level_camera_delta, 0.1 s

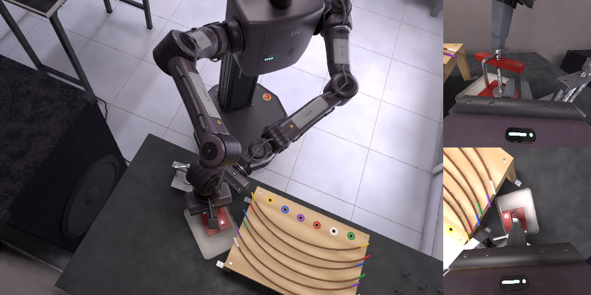R 37 930 235, 12 98 -16, -96 7 -28, 0. L 32 991 294, -69 18 -70, -72 0 70, 10. Camera 1074, 6 90 43, 100 -7 0

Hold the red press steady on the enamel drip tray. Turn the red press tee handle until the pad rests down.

R485500520500500500500 L500500500500500500490
